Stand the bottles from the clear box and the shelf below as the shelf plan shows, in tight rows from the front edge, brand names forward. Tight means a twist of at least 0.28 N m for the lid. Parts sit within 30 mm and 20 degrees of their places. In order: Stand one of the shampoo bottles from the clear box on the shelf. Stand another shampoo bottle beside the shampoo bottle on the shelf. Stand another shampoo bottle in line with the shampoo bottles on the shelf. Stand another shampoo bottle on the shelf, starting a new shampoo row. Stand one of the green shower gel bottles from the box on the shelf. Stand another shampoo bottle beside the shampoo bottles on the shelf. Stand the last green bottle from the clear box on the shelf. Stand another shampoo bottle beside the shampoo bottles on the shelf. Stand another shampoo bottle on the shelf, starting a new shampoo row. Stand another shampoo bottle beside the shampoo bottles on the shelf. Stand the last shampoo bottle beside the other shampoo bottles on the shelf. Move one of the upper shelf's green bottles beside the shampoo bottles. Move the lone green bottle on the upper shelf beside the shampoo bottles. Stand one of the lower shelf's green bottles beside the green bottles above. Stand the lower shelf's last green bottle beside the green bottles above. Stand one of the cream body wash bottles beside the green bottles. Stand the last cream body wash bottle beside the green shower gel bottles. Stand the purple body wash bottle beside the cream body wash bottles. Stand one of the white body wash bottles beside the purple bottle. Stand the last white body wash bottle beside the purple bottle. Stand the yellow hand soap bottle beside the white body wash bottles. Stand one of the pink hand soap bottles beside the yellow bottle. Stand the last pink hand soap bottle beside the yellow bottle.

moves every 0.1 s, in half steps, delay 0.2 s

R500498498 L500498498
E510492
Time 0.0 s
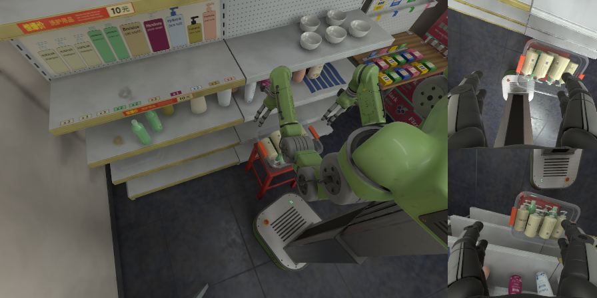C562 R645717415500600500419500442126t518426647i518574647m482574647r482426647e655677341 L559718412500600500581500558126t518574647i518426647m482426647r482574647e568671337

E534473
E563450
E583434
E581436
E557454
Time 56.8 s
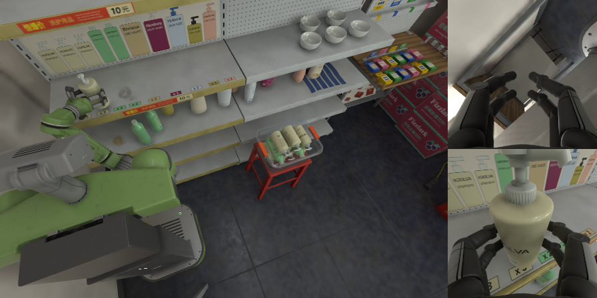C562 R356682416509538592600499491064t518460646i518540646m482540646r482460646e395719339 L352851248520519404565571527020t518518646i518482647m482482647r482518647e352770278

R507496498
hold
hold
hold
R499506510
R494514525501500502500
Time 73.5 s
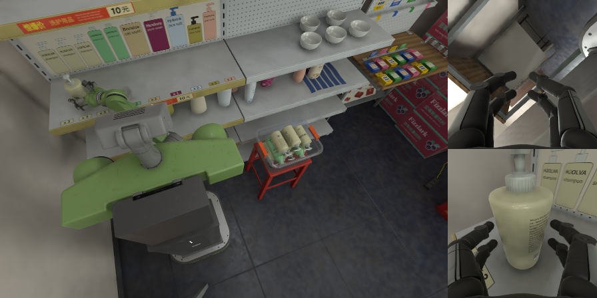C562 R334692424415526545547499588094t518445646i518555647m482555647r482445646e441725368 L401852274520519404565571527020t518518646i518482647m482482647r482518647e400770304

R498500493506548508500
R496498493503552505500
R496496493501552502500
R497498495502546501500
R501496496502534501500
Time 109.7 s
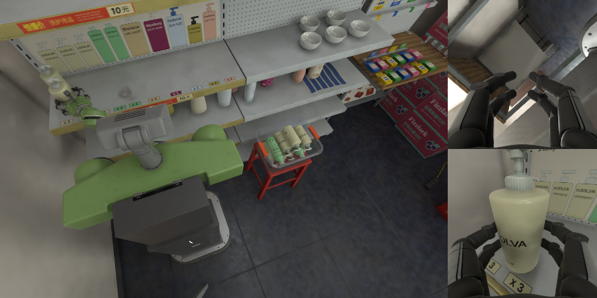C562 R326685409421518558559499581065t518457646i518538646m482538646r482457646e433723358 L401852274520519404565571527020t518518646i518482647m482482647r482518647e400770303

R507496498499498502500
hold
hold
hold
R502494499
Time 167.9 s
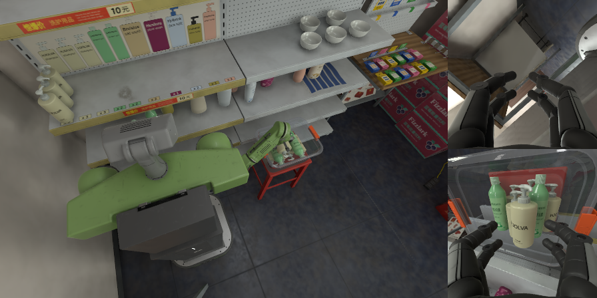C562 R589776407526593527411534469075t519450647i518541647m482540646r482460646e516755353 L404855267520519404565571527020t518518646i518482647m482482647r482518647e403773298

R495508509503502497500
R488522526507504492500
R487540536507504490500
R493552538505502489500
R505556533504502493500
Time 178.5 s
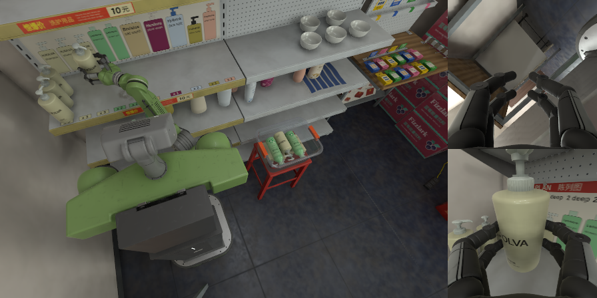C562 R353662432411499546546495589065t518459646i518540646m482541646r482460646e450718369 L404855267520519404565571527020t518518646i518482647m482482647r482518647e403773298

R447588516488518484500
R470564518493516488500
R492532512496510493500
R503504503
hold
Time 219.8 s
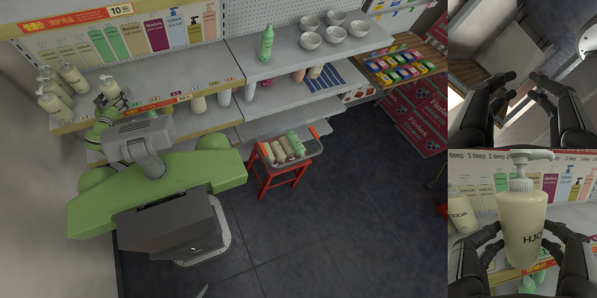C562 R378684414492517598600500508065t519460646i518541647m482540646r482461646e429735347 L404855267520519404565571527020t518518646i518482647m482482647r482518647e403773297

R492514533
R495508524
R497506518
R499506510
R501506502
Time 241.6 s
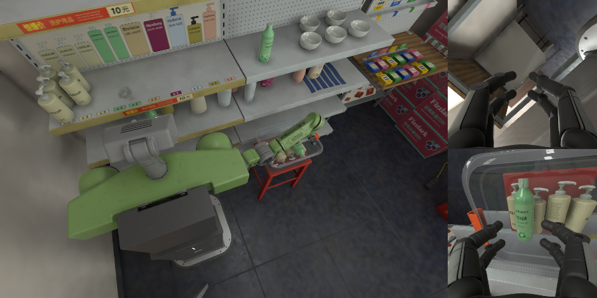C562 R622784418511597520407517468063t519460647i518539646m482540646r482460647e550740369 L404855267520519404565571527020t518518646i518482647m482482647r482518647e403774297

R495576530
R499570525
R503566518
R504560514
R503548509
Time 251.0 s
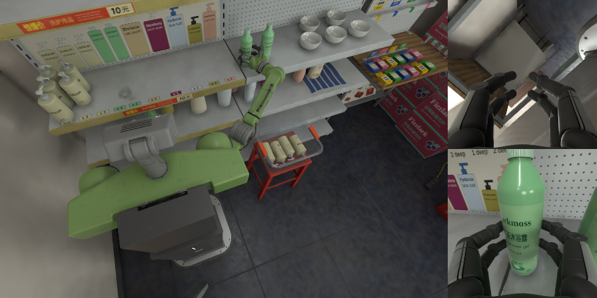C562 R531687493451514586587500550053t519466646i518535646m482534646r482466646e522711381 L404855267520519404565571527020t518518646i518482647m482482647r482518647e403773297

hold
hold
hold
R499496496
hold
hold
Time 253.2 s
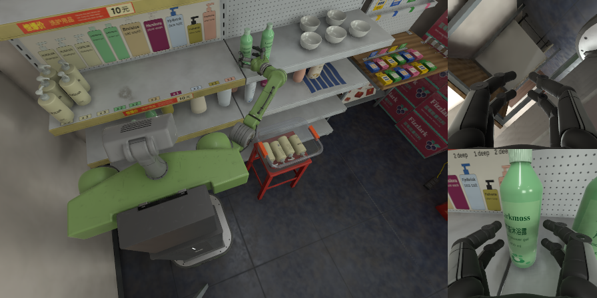C562 R535687487451513586587501549069t519458646i518543646m482542646r482458646e524712376 L404855267520519404565571527020t518518646i518482647m482482647r482518647e403773297

R554512403499498483500
R554550412496496459500
R551580426490492443500
R547598435485488439500
R542604442483486439500
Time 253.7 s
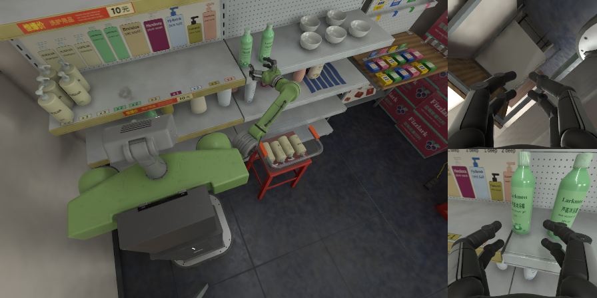C562 R548693464454524585585485550069t519458646i518543646m482542646r482458646e527716366 L404855267520519404565571527020t518518646i518482647m482482647r482518647e403773297

R539608445478482439500
R539606447475478443500
R539606447472476446500
R539606447472472448500
R539604447469470449500
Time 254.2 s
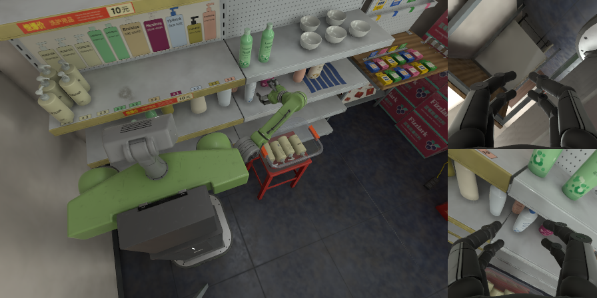C562 R560721449464560572559455567069t519458646i518543646m482542646r482458646e528720364 L404855267520519404565571527020t518518646i518482647m482482647r482518647e403773297

R539602447468468453500
R537600444467464457500
R538596442466462459500
R538594442465460462500
R541592439462458466500e499526510
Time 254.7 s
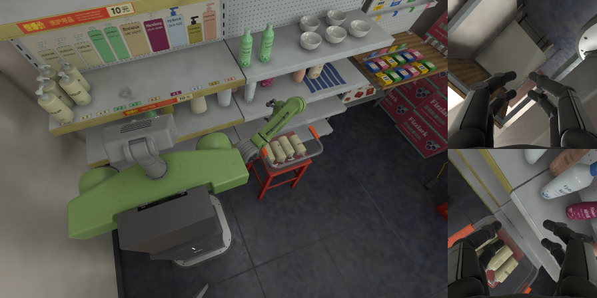C562 R571750434479588543516460590069t519458646i518543646m482542646r482458646e528726365 L404855267520519404565571527020t518518646i518482647m482482647r482518647e403773297

R544586438461458470500e498516508
R541574439464460475500e498518506
R537560446469466478500
R528540462477476485500
hold
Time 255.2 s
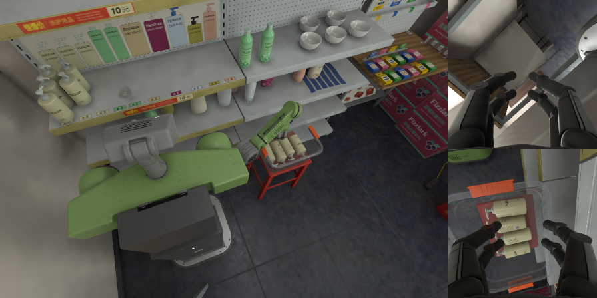C562 R583772418495600507474492596069t519458646i518543646m482542646r482458646e528732367 L404855267520519404565571527020t518518646i518482647m482482647r482518647e403774297

R501502496
hold
hold
hold
hold
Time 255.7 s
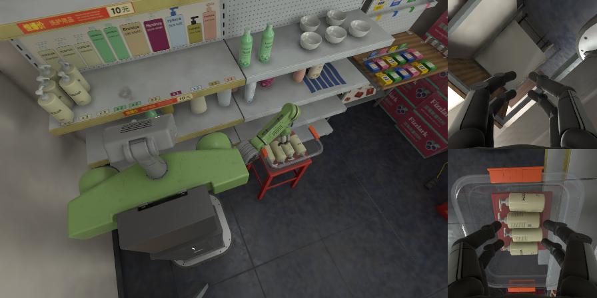C562 R586776414499600500467500594069t519458646i518543646m482542646r482458646e529734367 L404855267520519404565571527020t518518646i518482647m482482647r482518647e403774297

R499500502
hold
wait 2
B500496500
B500485500
B501474500
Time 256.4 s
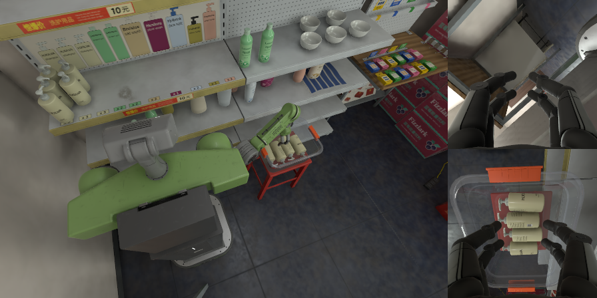C562 R586776415499600500467500594069t519458646i518543646m482542646r482458646e529734368 L404855267520519404565571527020t518518646i518482647m482482647r482518647e404774297

B501470500
B501478500
hold
hold
hold
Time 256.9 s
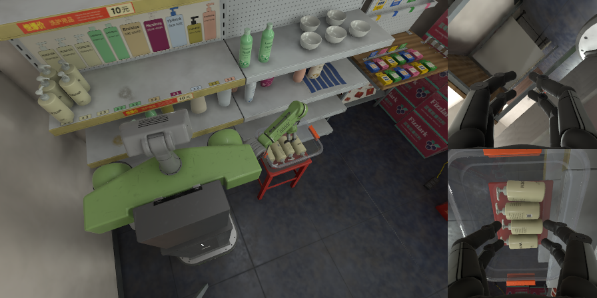C562 R598778419498600499467500594069t519458646i518543646m482542646r482458646e539734372 L416855271519519404565571527020t518518646i518482647m482482647r482518647e414774301

hold
hold
hold
R502500501
hold
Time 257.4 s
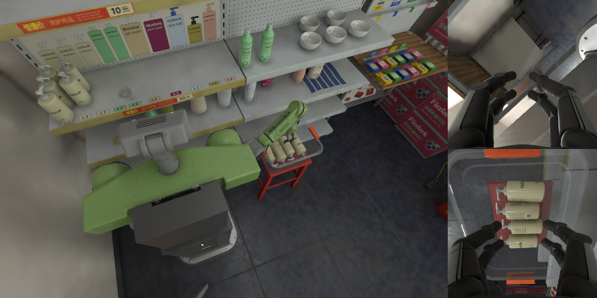C562 R595776418499600500467500594069t519458646i518543646m482542646r482458646e539734371 L414855271520519404565571527020t518518646i518482647m482482647r482518647e413774301

hold
hold
Rt500498500i500502500m500502500r500498500
Rt500492500i500507500m500508500r500492500
Rt500487500i500513500m500513500r500487500
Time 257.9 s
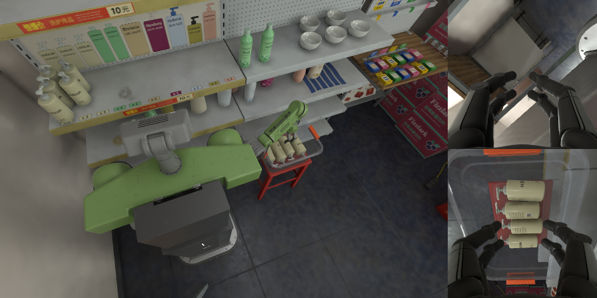C562 R596776419499600500467500594069t519458646i518543646m482542646r482458646e539734371 L414855271520519404565571527020t518518646i518482647m482482647r482518647e413774301

Rt500484500i500516500m500516500r500483500
Rt500483500i500518500m500518500r500482500
Rt500486501i500518500m500518500r500482500
Rt500485499i500518498m500518498r500483498
Rt500485496i500514496m500514496r500486496
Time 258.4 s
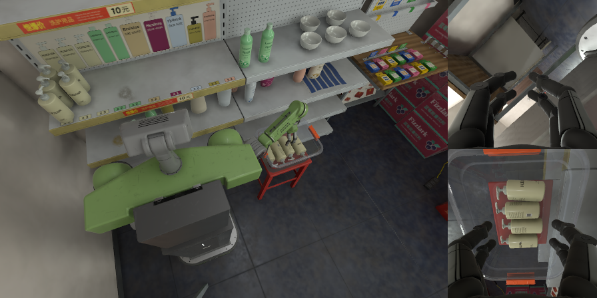C562 R596776419499600500467500594111t519436647i518564647m482563647r482436647e539734371 L414855271520519404565571527020t518518646i518482647m482482647r482518647e413774301

Rt500490496
Rt500494497
Rt500498499
hold
hold
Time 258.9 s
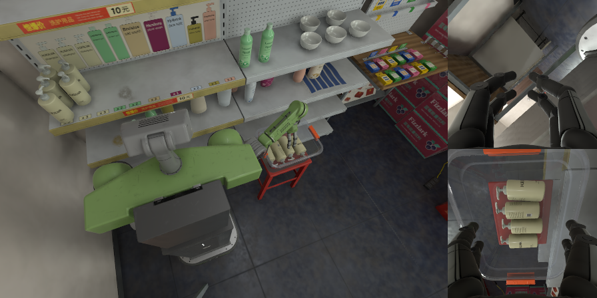C562 R596776419499600500467500594126t519419643i518580643m482580643r482420643e539734371 L414855271520519404565571527020t518518646i518482647m482482647r482518647e413774301

hold
R498500499
R499520498
R499546498
R499572498
R498586499
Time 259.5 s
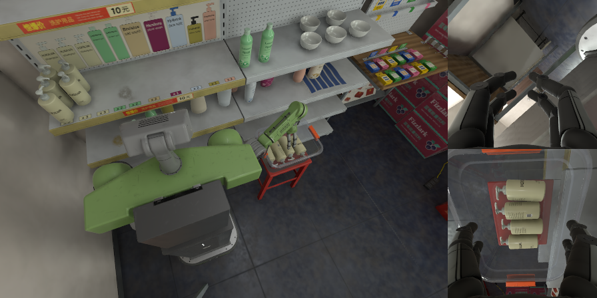C562 R596781418499600500467500594126t519419643i518581643m482581643r482419643e539737371 L414855271520519404565571527020t518518646i518482647m482482647r482518647e413774301

R499594498501500498500
R499594498
R499588498
R498580499
R498568499
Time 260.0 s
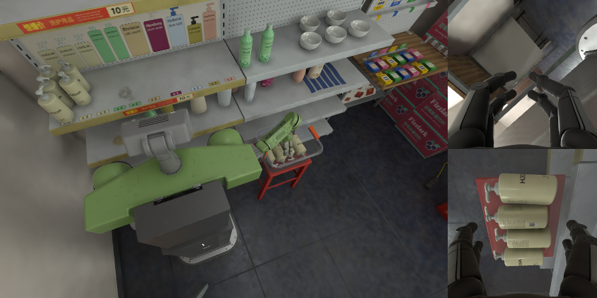C562 R596805418499600499467500594126t519419643i518581643m482581643r482419643e537749370 L414855271520519404565571527020t518518646i518482647m482482647r482518647e413774301

R499554498
R501540498
R499532498
R498526499
R498520499
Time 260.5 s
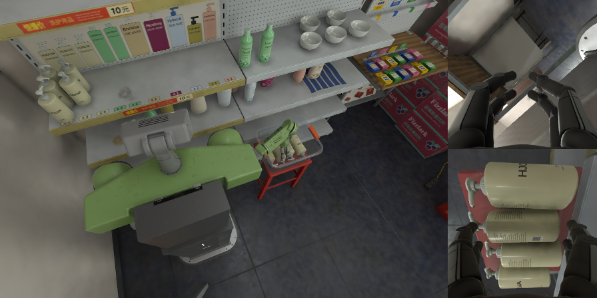C562 R596819418500600500467500594126t519419643i518581643m482581643r482419643e537754369 L414855271520519404565571527020t518518646i518482647m482482647r482518647e413774301

R500510500
hold
hold
Rt500505503i500496502m500497502r500502502
Rt500507504i500493503m500494503r500505503
Ri500494503m500494503r500506503
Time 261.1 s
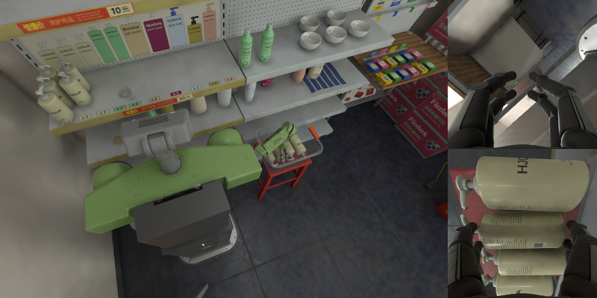C562 R596822418500600500467500594126t519419643i518581643m482581643r482419643e537755369 L414855271520519404565571527020t518518646i518482647m482482647r482518647e413774301

Rt500504501i500495502m500494502r500508502
Rt500500499i500497501m500496501r500505502
Rt500508502i500485505m500485505r500515505
Rt500516504i500474507m500473507r500527507
Rt500519505i500469507m500468507r500533507
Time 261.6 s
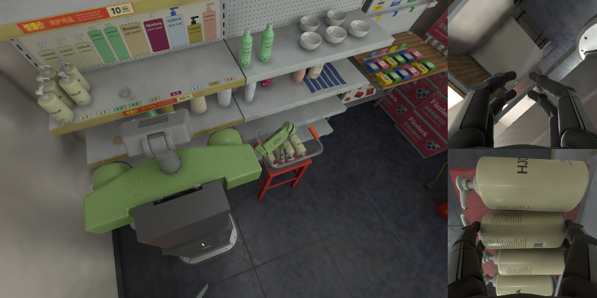C562 R596822418500600500467500594126t519424645i518576645m482576645r482424645e537755369 L414855271520519404565571527020t518518646i518482647m482482647r482518647e413774301

Rr500533507
hold
hold
hold
R500484500
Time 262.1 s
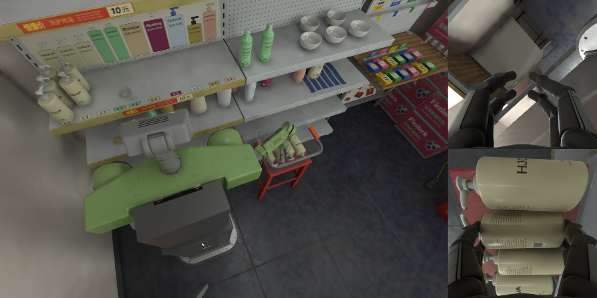C562 R596822418500600500467500594126t519427646i518574646m482574646r482426646e537754369 L414855271520519404565571527020t518518646i518482647m482482647r482518647e413774301

R500470500
R502452501
R502442501
R502436501
R502438501
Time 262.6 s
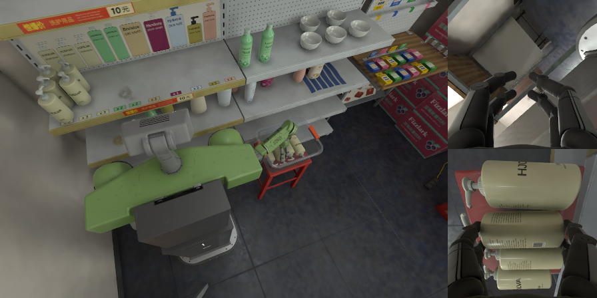C562 R596816419500600500467500594126t519427646i518574646m482573646r482426646e536752369 L414855271520519404565571527020t518518646i518482647m482482647r482518647e413774301

R502440501
R502444501
R508444502500506500500e512482508
R517446505500512500500t500518505m500472506
R535460515500528500500
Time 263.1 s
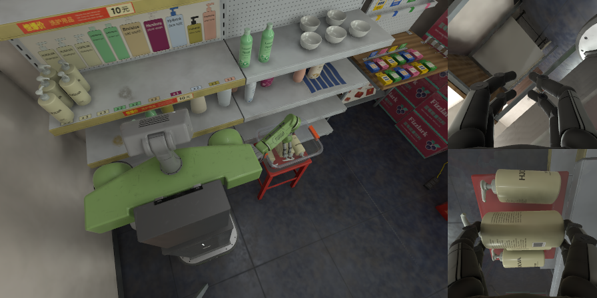C562 R597802419500600500467500594126t519427646i518574646m482573646r482426646e538747370 L414855271520519404565571527020t518518646i518482647m482482647r482518647e413774301

R550478521500542500500
R558492524500550500500
R558494524501554498500
R549494519501558498500
R535494515501560498500
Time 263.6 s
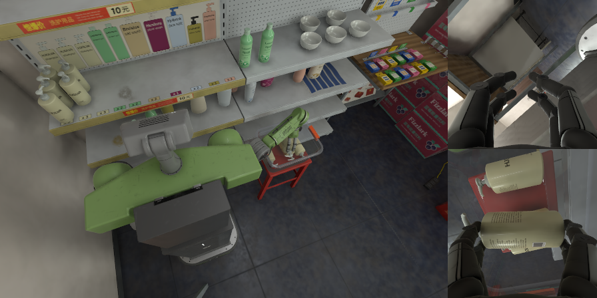C562 R608796424499600499499501600126t519426646i518574646m482573646r482426646e549738377 L414855271520519404565571527020t518518646i518482647m482482647r482518647e413774301

R521494508501562498500
R513494506501562498500
R511494503502564499500
R511494503501564498500
R510494503501562498500
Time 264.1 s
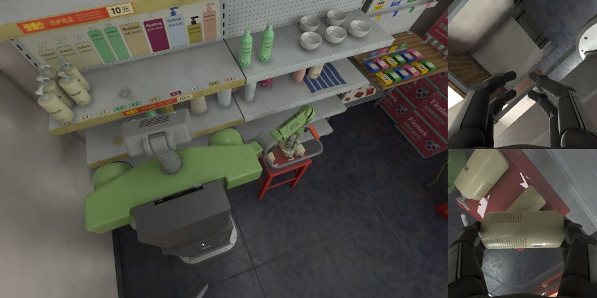C562 R616796427500600499552501585126t519426646i518574646m482573646r482426646e554732381 L414855271520519404565571527020t518518646i518482647m482482647r482518647e413774301

R510494503500560500500
R510496503500560500500
R510498503500556500500t499520505r500531507
R504508501501538498500
R502514499501518498500
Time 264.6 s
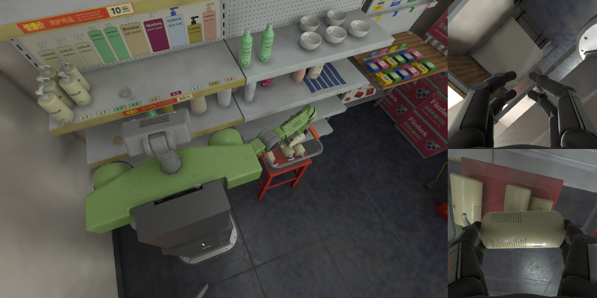C562 R619797428500600499590501544126t519426646i518574646m482573646r482426646e557727383 L414855271520519404565571527020t518518646i518482647m482482647r482518647e413774301

R498520499
R499516498
R499514498
R499510498
hold
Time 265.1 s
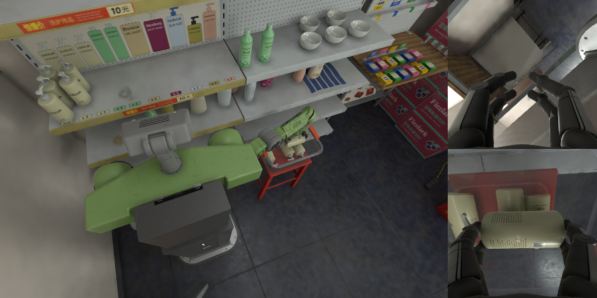C562 R619802429500600499595500532126t519426646i518574646m482573646r482426646e558729383 L414855271520519404565571527020t518518646i518482647m482482647r482518647e413774301

hold
R498494499
hold
hold
R499494498
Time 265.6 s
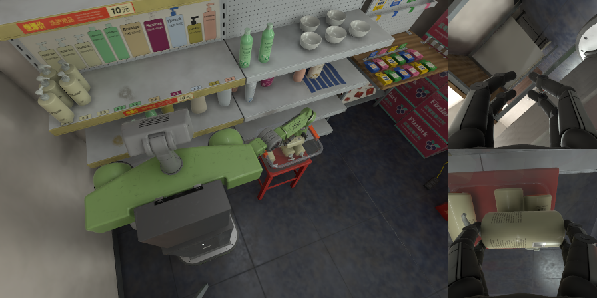C562 R619804429500600500595500532126t518426646i518574646m482573646r482426646e558729383 L414855271520519404565571527020t518518646i518482647m482482647r482518647e413774301

hold
hold
R497492495
hold
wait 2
R500496500t500510503i500486504m500486504r500515504
